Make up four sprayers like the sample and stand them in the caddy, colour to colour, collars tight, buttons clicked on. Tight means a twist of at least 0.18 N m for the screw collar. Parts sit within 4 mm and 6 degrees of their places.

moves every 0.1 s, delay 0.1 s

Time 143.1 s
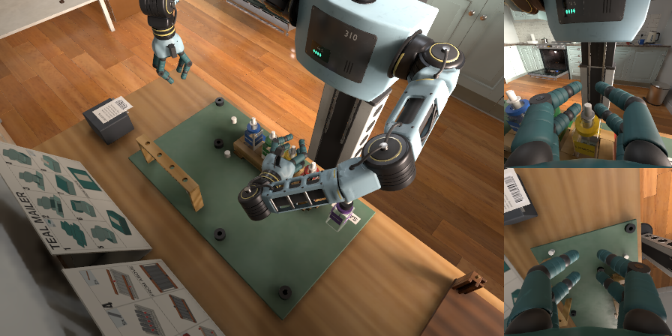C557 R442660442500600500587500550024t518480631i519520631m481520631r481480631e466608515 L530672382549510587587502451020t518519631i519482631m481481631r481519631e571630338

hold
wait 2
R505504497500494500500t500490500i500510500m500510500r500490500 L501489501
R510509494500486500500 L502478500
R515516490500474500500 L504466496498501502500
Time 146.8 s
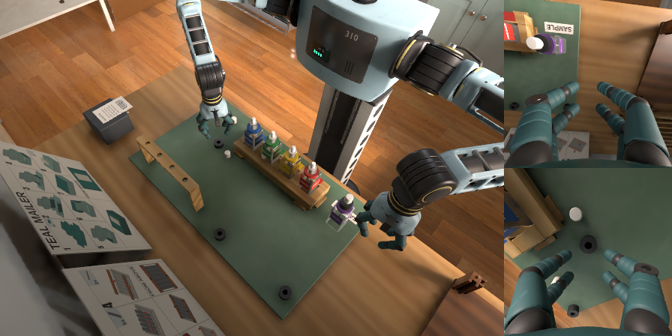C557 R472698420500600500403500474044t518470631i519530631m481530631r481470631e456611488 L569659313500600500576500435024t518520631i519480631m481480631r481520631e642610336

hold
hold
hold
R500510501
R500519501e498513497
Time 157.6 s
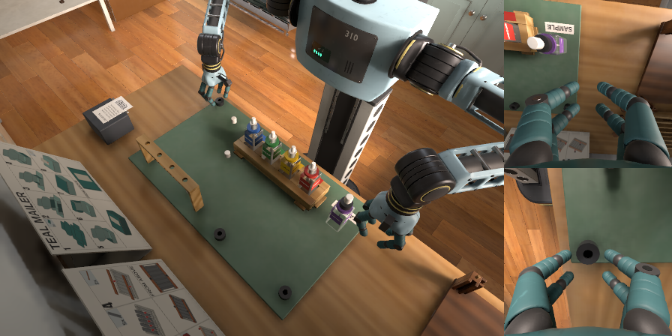C557 R468709469500600500429500429045t518470631i519530631m481530631r481470631e486621536 L569659313500600500576500435024t518520631i519480631m481480631r481520631e642610336

hold
Rt500506500i500494500m500494500r500506500
Rt500512500i500488500m500488500r500512500
Rm500488500r500512500
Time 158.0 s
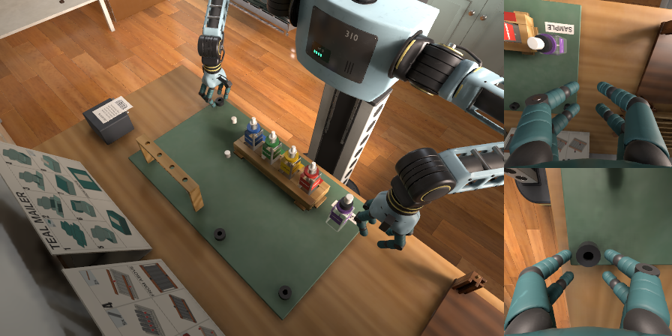C557 R468709469500600500429500429039t518473631i519528631m481528631r481472631e486621536 L569659313500600500576500435024t518520631i519480631m481480631r481520631e642610336

Rt500503499i500496499m500496499r500504499
Rt500505498i500492498m500493498r500507498
Rt500509496i500485495m500488495r500512495
Rt500510497i500484495m500487495r500513495
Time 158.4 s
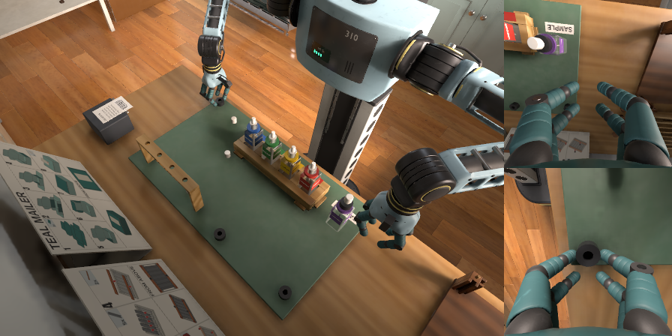C557 R468709470500600500429500429028t518479631i519523631m481518630r481482630e486621536 L569659313500600500576500435024t518520631i519480631m481480631r481520631e642610336

Rt500511497i500483495m500489496r500511496
Rt500511497i500482494
hold
hold
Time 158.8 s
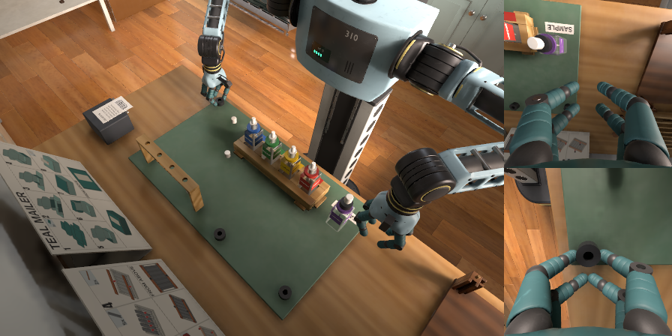C557 R468709469500600500429500429026t518480630i519522631m481507626r481493626e486621536 L569659313500600500576500435024t518520631i519480631m481480631r481520631e642610336

R499491498
R497481494
R495469481500498500500
R495461467500497500500
R500456451500494500500
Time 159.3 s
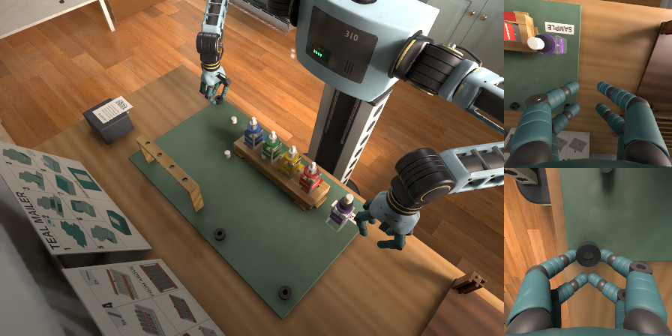C557 R467703466500600500430500429026t518480630i519522631m481507626r481493626e484621535 L569659313500600500576500435024t518520631i519480631m481480631r481520631e642610336

R507453440500493500500
R516452434500492500500
R523453432500491500500e451486439
R529455432500491500500e455480432
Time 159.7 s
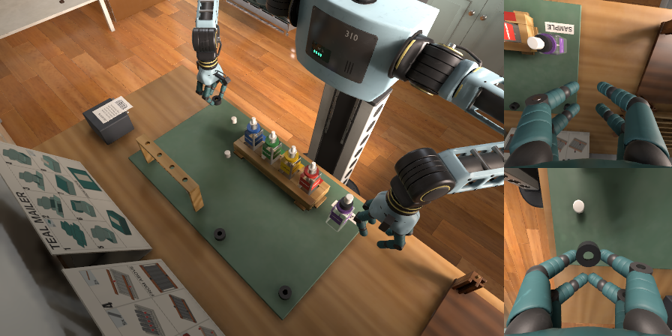C557 R469689448500600500435500424026t518480630i519522631m481507626r481493626e469619520 L569659313500600500576499435024t518520631i519480631m481480631r481520631e642610336

R534456433500490500500e460476427
R539458435500491500500e468474423
R543459438500491500500e477473421
R548461444500492499500e486473424
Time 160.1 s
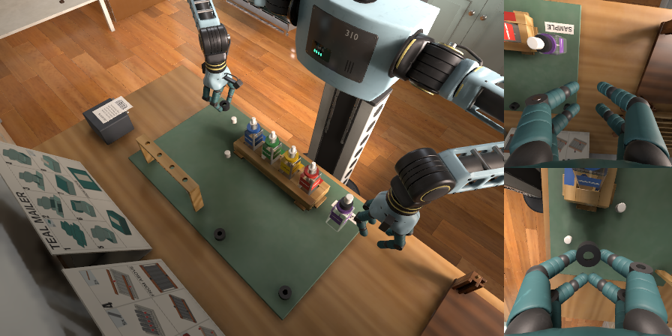C557 R477677429500600501442501419026t518480630i519522631m481507626r481493626e460613503 L569659313500600500576499435024t518520631i519480631m481480631r481520631e642610336

R551465453499493499500e495473430
R547473470499495499500e499481449
R540482487e501487468
R526490498499498499500
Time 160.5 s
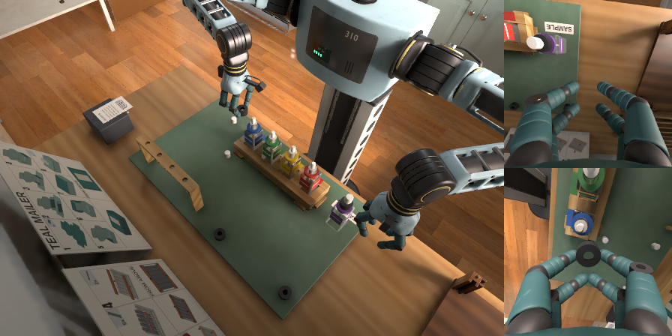C557 R494665413500600501449501414026t518480630i519522631m481507626r481493626e457604478 L569660313500600500576500435024t518520631i519480631m481480631r481520631e642610336

hold
hold
hold
R500500501
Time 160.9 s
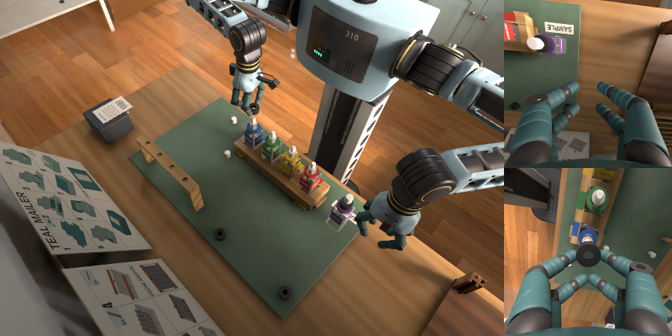C557 R499663413500600501450501413026t518480630i519522631m481507626r481493626e457603477 L569659313500600500576500435024t518520631i519480631m481480631r481520631e642610336

hold
R500503502
R500510503
R501517503
R501523503
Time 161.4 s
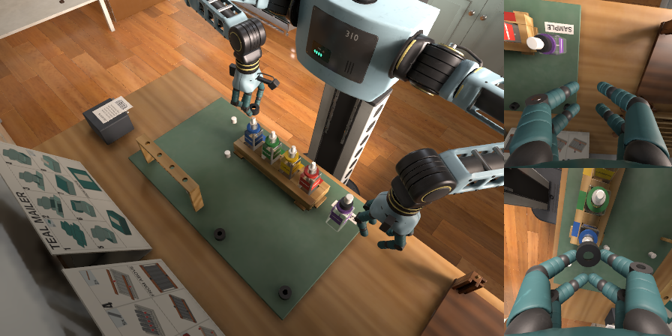C557 R498665413500600501450501413026t518480630i519522631m481507626r481493626e457605477 L569659313500600500576500435024t518520631i519480631m481480631r481520631e642610336

R501524502
R501523502
R501519501
R500515501
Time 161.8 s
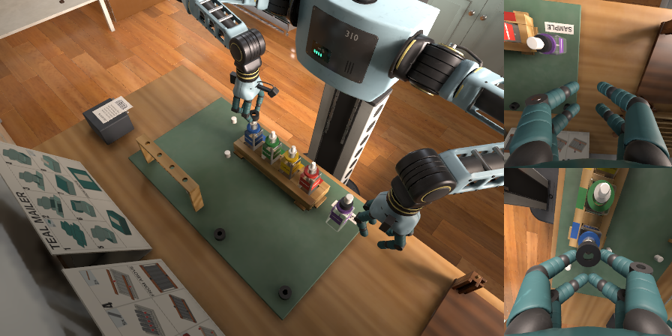C557 R499672413500600501450501413026t518480630i519522631m481507626r481493626e456608476 L569659313500600500576500435024t518520631i519480631m481480631r481520631e642610336

R500512501
R500510501
R501509501
R501508501
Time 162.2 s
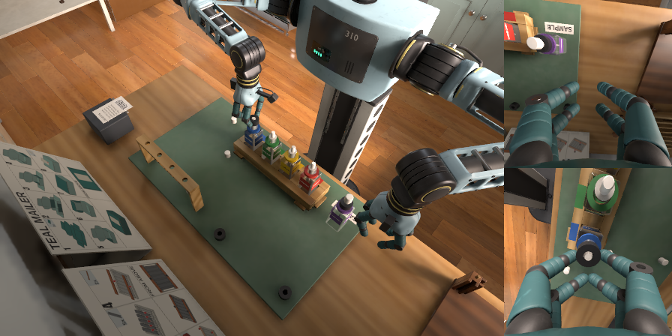C557 R499676413500600501450501413026t518480630i519522631m481507626r481493626e456609476 L569659313500600500576500435024t518520631i519480631m481480631r481520631e642610336

R501506501
hold
hold
hold
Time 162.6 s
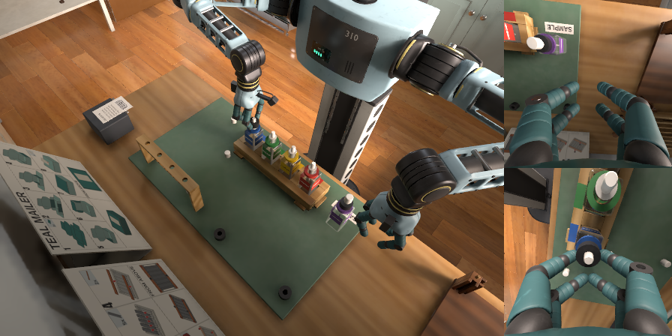C557 R499678413500600501450501413026t518480630i519522631m481507626r481493626e456610475 L569659313500600500576500435024t518520631i519480631m481480631r481520631e642610336

R501501503500515500500i500481493
R503501505500532500500e501496500
R506500507500551500500e501498500
R509500508500564501500e501497498
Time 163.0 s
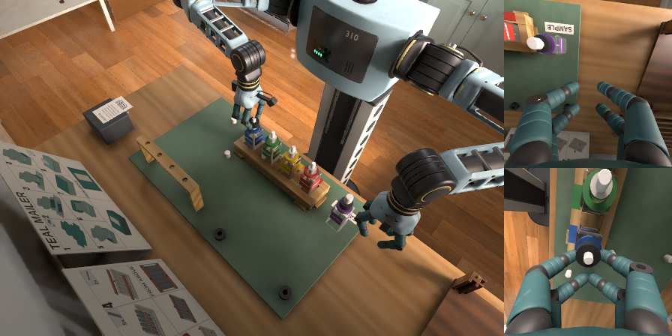C557 R499678414500600500435501424026t518480630i519522631m481507626r481493626e456610475 L569660313500600500576500435024t518520631i519480631m481480631r481520631e642610336

R511501506500572500500e501498496
R512501505500576500500e501498494
R513501502500577500500
R513500500500577500500
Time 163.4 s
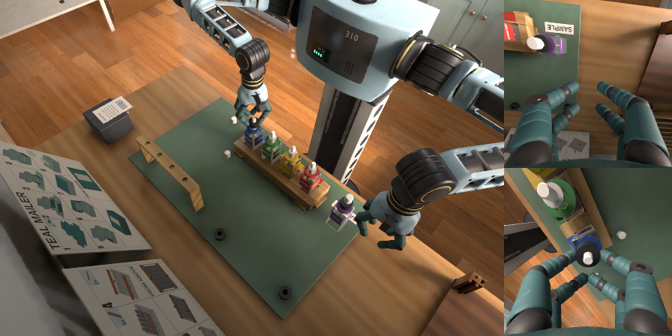C557 R503678415500600500400500491026t518480631i519522631m481507626r481493626e456609474 L569659313500600500576500435024t518520631i519480631m481480631r481520631e642610336

R512500497500577500500
R511501494500577500500
R510501492500577500500e501499485
R508500491500577500500e502497485
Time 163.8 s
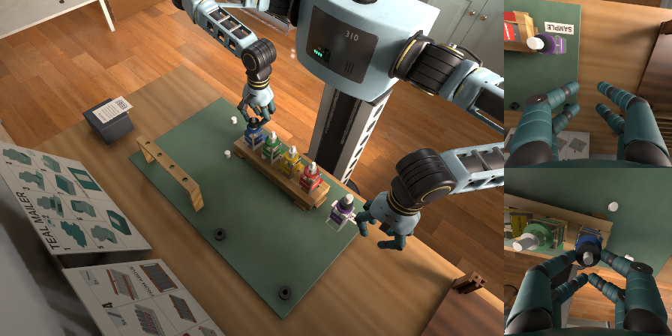C557 R506678414500600500427500568026t518480631i519522631m481507626r481493626e457610470 L569659313500600500576500435024t518520631i519480631m481480631r481520631e642610336

R505500489500577500500
R503500489500577500500
R500501488500577500500
R497501489499577500500
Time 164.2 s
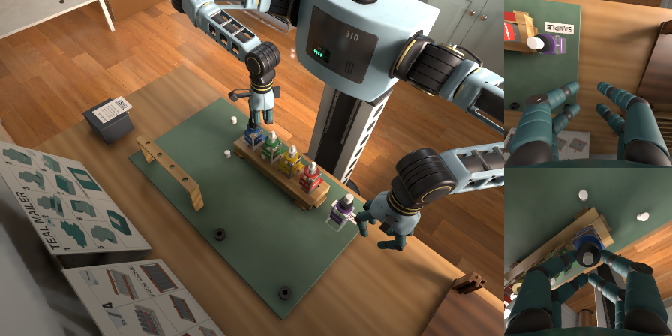C557 R508678410500600500502500600026t518480631i519522631m481507626r481493626e458609465 L569660313500600500576500435024t518520631i519480631m481480631r481520631e642610336

R494500490499577500500e501498496
R492500491499577500500
R491500493500577500500
R489501495500577500500
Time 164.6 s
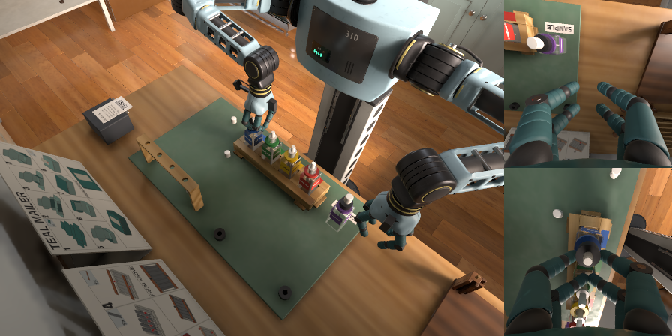C557 R506679407500600500576500565026t518480631i519522631m481507626r481493626e458609464 L569659313500600500576500435024t518520631i519480631m481480631r481520631e642610336

R488501498500577500500
R488500500500576500500e499499506
R489500502500569500500e499497507
R491500504500559500500
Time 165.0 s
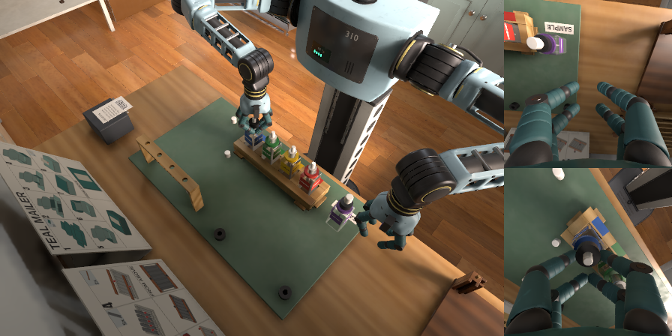C557 R502679405500600500599500488026t518479631i519521631m481507626r481493626e457609466 L569659313500600500576500435024t518520631i519480631m481480631r481520631e642610336

R494500504500539500500
R497500503500521500500
hold
hold
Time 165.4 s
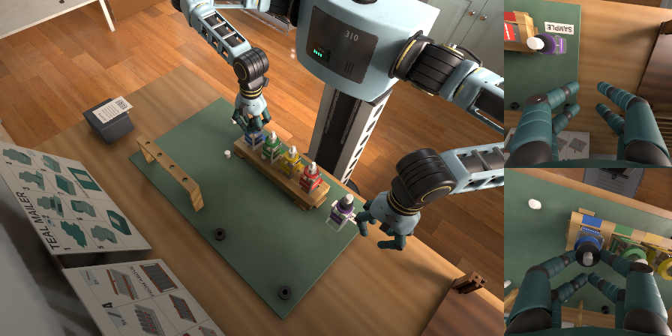C557 R500679406500600500585500447026t518480631i519521631m481507626r481493626e457609467 L569659313500600500576500435024t518520631i519480631m481480631r481520631e642610336

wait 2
Rt500506499i500490497m500499500r500501500
Rt500499500i500499500m500499500r500499500
Rt500498500i500502500m500502500r500498500
Rt500496500i500504500m500504500r500496500
Rt500494500i500507500m500513502r500488502
Rt500494500i500507500m500515503r500485503
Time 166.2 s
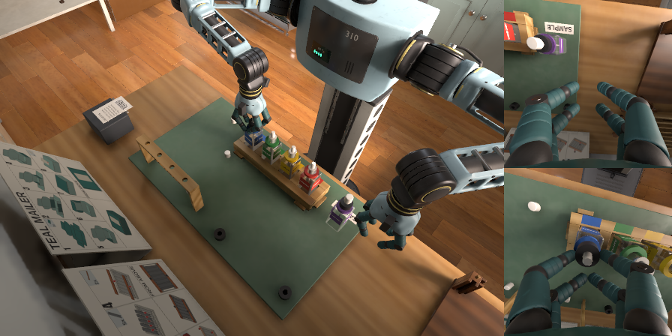C557 R500679406500600500585500447032t518476631i519524631m481509627r481490627e457609467 L569659313500600500576500435024t518520631i519480631m481480631r481520631e642610336

R500500501t500498500i500502500m500514503r500486503
Rm500510503r500490503
R502500501500493500500m500506502r500494502
R504500501500478500500m500504501
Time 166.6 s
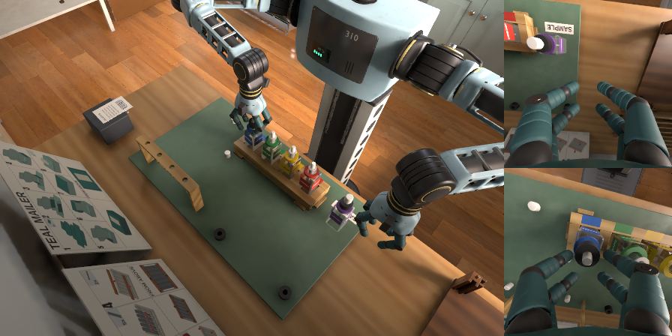C557 R500679406500600500585500447040t518472631i519528631m481524630r481475630e457609467 L569659313500600500576500435024t518520631i519480631m481480631r481520631e642610336

R507500500500460500500
R509500500499443500500r500499500
R511500501499433500500r500499500
R512500502499427500500e501500494
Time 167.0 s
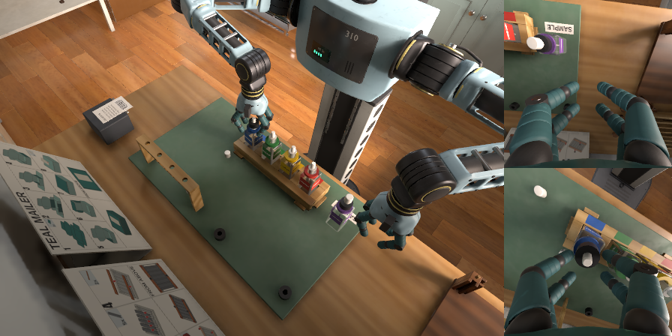C557 R502679406500600500599500487039t518473631i519528631m481527631r481473631e457609466 L569659313500600500576500435024t518520631i519480631m481480631r481520631e642610336

R511500505500425500500e501499495
R510500506500424500500e501499496
R509500509500424500500e500498500
R508499510500424500500
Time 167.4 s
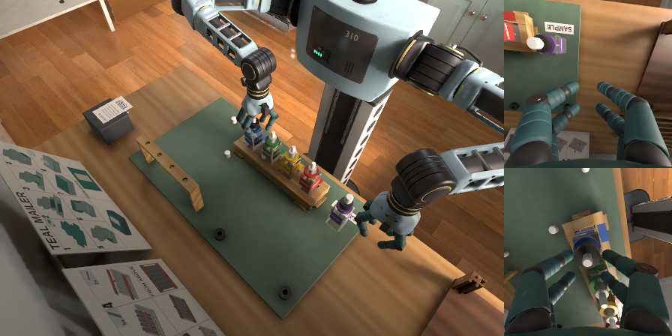C557 R506679407500600500583500555039t518473631i519528631m481527631r481473631e458609464 L569659313500600500576500435024t518520631i519480631m481480631r481520631e642610336

R506499512500424500500
R503499513500424500500
R500500513500424500500
R498500513500424500500e498501511
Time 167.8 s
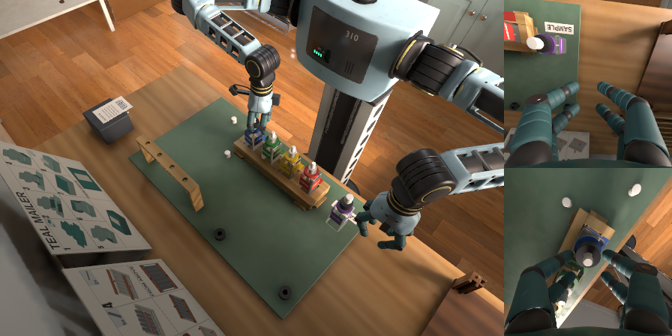C557 R508679410500600500505500600039t518473631i519528631m481527631r481473631e457609466 L569660313500600500576500435024t518520631i519480631m481480631r481520631e642610336

R496500512500424499500e498499513
R494500511500424499500
R492500510500424500500
R490500508500424500500
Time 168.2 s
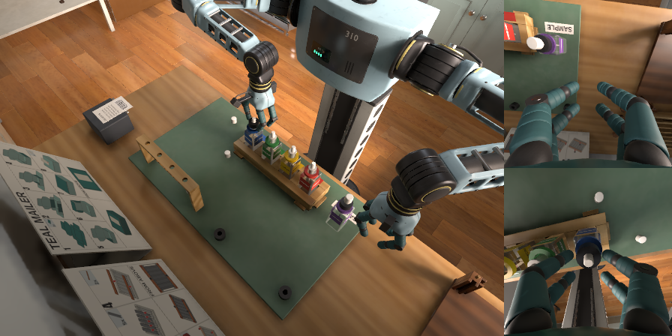C557 R506679413500600500429500571039t518473631i519528631m481527631r481473631e457609471 L569660313500600500576500435024t518520631i519480631m481480631r481520631e642610336

R489500506500424500500e498500513
R488500503500424500500e499499510
R489499500500424500500e498499509
R489499498500424500500e500499504
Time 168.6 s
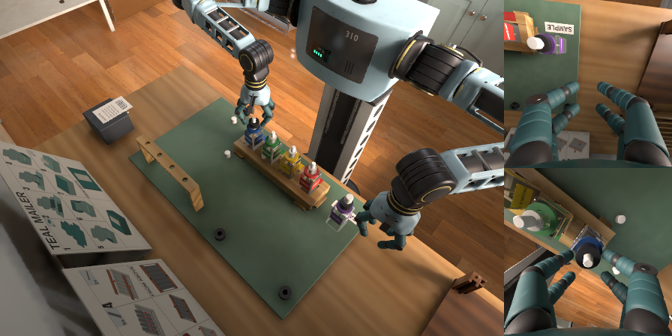C557 R503679415500600500400500495039t518473631i519528631m481527631r481473631e456609474 L569659313500600500576500435024t518520631i519480631m481480631r481520631e642610336

R490500496500429500500
R492500496500436500500
R495500496500452500500
R497499498500471500500
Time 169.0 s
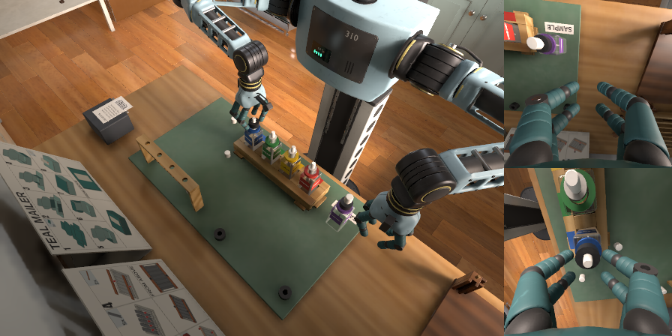C557 R500679413500600500431500428039t518473631i519528631m481527631r481473631e456610475 L569660313500600500576500435024t518520631i519480631m481480631r481520631e642610336

R499499500500486500500t500505500i500496500m500496500r500505500
hold
R500500501t500505500i500496500m500496500
Rt500505500i500496500m500496500r500505500
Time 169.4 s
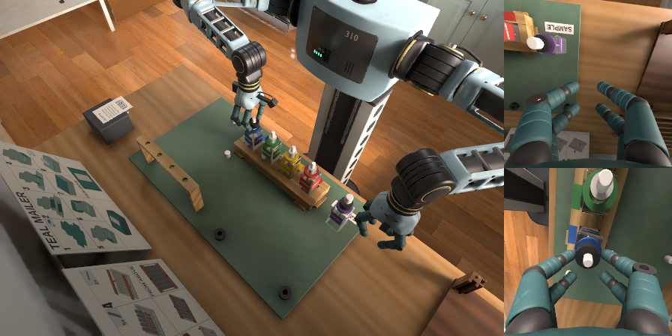C557 R499679413500600501445500416032t518477631i519525631m481524631r481476631e456610474 L569659313500600500576500435024t518520631i519480631m481480631r481520631e642610336

Ri500496500m500496500r500504500
Rt500499500i500501500m500496500
R501500502499508500500t500504499i500493499m500495499r500505499
R503500504499523500500t500509497i500486496m500489496r500512496
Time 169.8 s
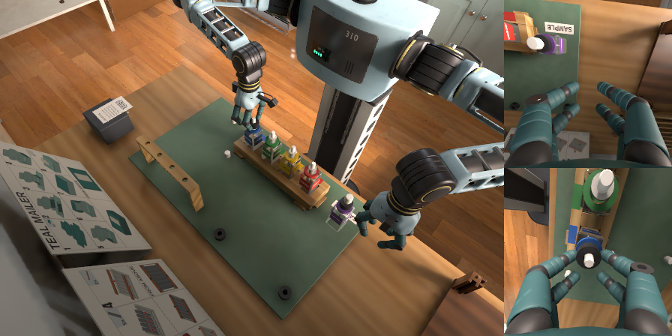C557 R499679413500600501445500416030t518478631i519524631m481520631r481481631e456610474 L569659313500600500576500435024t518520631i519480631m481480631r481520631e642610336

R505500506500541500500t500514495i500480493m500483493r500517493
R508500507500557500500m500486494e501498498
R509500506500567500500t500514496i500479493m500490497r500510496e500498498
R511500504500573500500m500495499r500505499e501497494
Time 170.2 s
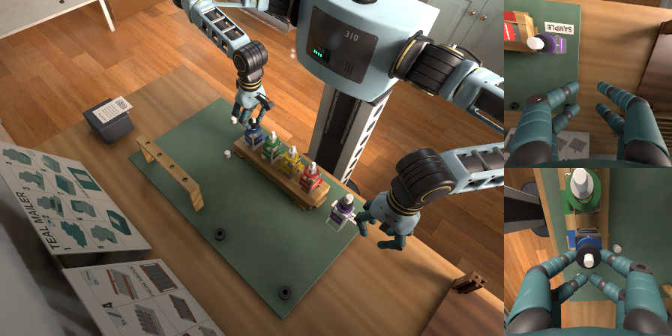C557 R501679414500600500415500448026t518480630i519522631m481507626r481494626e456610475 L569659313500600500576500435024t518520631i519480631m481480631r481520631e642610336

R512500503500575500500i500480493m500496499e501500492
R512500500500576500500t501512496i500481494m500497499r500503499e501498490
R511500498500576500500t501510497i500484495m500500499r500500499
R510500496500576500500t500508498i500487496m500502501r500498501
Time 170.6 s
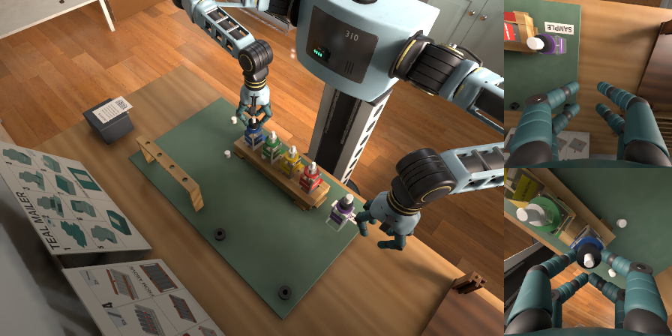C557 R504679415500600500403500526026t518480631i519522631m481507627r481494627e457609472 L569660313500600500576500435024t518520631i519480631m481480631r481520631e642610336

R509500494500576500500t500507498i500488497m500504501r500496501
R508500492500576500500i500489497m500504502
R506500491500577500500t500507498r500497501e501499488
R503500490500576500500e502498488
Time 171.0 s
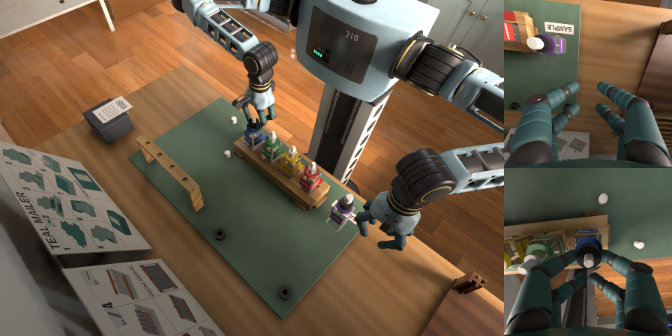C557 R507679412500600500454500589027t519480631i519523631m481510628r481491628e457610468 L569659313500600500576500435024t518520631i519480631m481480631r481520631e642610336

R501500490500576500500t500508498i500488497m500499500r500501500e502498490
R498500490500576500500e503499490
R496500491500576500500
R494500491500576501500
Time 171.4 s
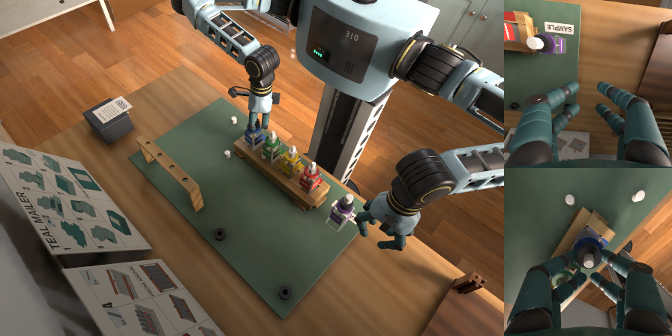C557 R507679409500600501535499594027t518480631i519523631m481510628r481491628e458609465 L569660313500600500576500435024t518520631i519480631m481480631r481520631e642610336

R492500493500576501500t500507498i500489497m500501500r500498501
R490500495500576501500t500506498i500490497m500503500
R489500497499576500500m500503501r500497501e500500504
R489500499499576500500t500505499e498499508
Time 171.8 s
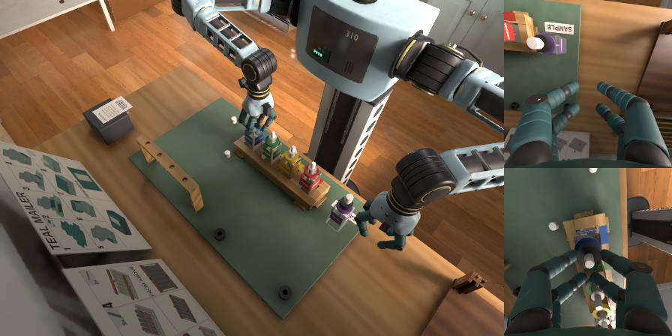C557 R505679406500600501593500538027t518480631i519523631m481512628r481490628e458610465 L569660313500600500576500435024t518520631i519480631m481480631r481520631e642610336

R489500501500572500500t500507498i500488497m500499500r500500499e499497507
R490500503500564500500t500509498i500486496m500497499r500503499e499499507
R493500504500549500500
R496500503500530500500t500509497
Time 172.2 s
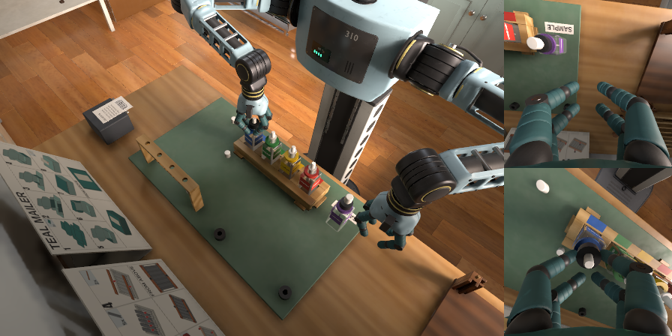C557 R501680406500600500593500463027t518480631i519522631m481511628r481490628e457609467 L569659313500600500576500435024t518520631i519480631m481480631r481520631e642610336

Rt500508498i500488496r500501500
Rt500507498i500489497m500502501r500498501
Rt500506498i500490497m500503501r500497501
Rt500505498i500491497m500504501r500496501
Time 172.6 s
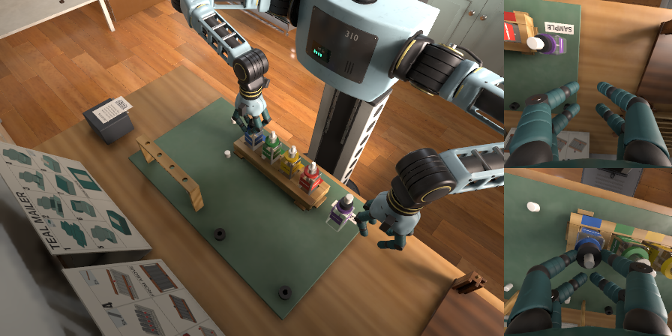C557 R501680406500600500584500446027t518480631i519523631m481510628r481491628e457609468 L569659313500600500576500435024t518520631i519480631m481480631r481520631e642610336

Rt500504499i500494498m500502500
Rt500502500i500498500m500499500r500501500
Rt500499500i500501500r500501499
Rt500497500i500503500m500501500r500499500
Rt500495500i500505500m500504500r500496500
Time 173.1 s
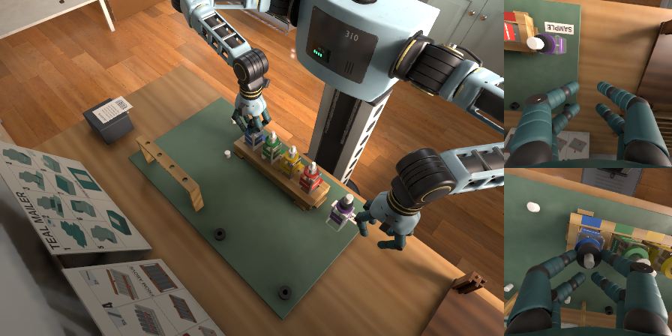C557 R501680406500600500584500446031t518478631i519524631m481512629r481489628e457609467 L569659313500600500576500435024t518520631i519480631m481480631r481520631e642610336

Rt500492500i500508500m500512502r500487502
Rt500495500i500504500m500512502r500487502
Rt500498500i500500499m500511502r500489502
R501500501500498500500i500498500r500493501
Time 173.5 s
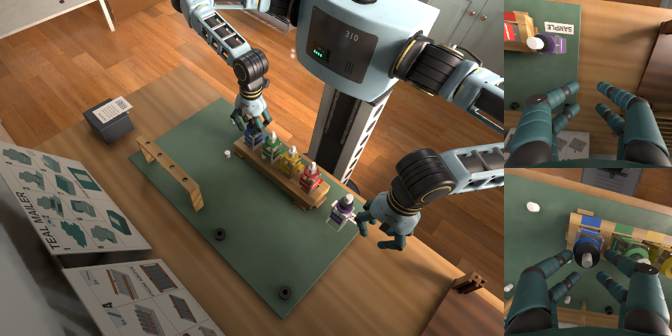C557 R501680406500600500584500446042t518471631i519530631m481523631r481477630e457609467 L569659313500600500576500435024t518520631i519480631m481480631r481520631e642610336

R503500500500485500500
R505500499500469500500m500502500
R508499499499450500500
R510499500499437500500
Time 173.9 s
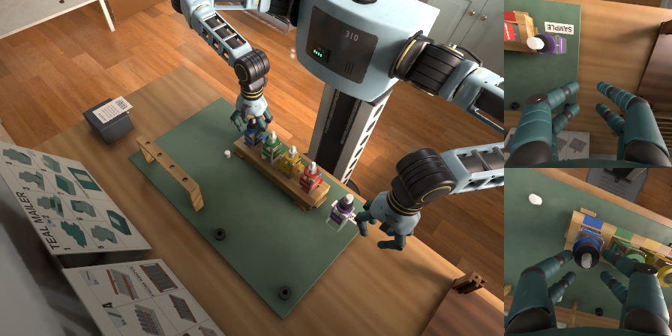C557 R502680406500600500595500470040t518472631i519528631m481527631r481473631e457610466 L569659313500600500576500435024t518520631i519480631m481480631r481520631e642610336

R511499502499429500500e502500493
R511500504500426500500e502498493
R511500506500425500500
R510500508500424500500
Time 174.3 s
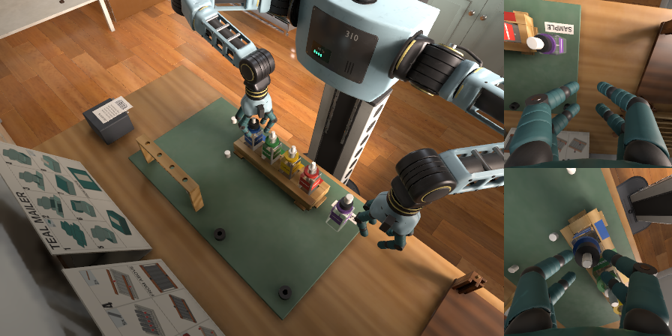C557 R505680406500600500589500547040t518472631i519528631m481527631r481473631e458609464 L569659313500600500576500435024t518520631i519480631m481480631r481520631e642610336

R508500509500424500500
R506500511500424500500
R504499512500424500500e498499507
R502499513500424500500e498497509
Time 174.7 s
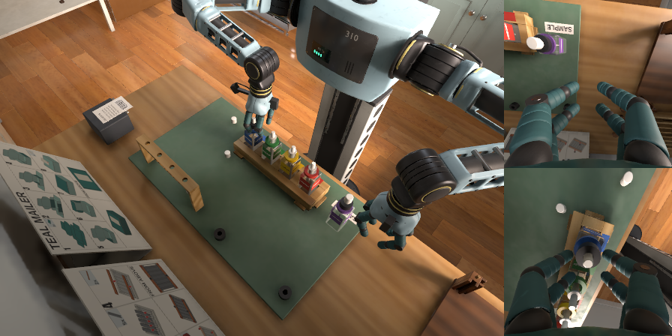C557 R507680409500600500525500597040t518472631i519528631m481527631r481473631e458610465 L569660313500600500576500435024t518520631i519480631m481480631r481520631e642610336

R500499513500424500500
R497500513500425500500
R495500512500424500500
R492500511500424499500
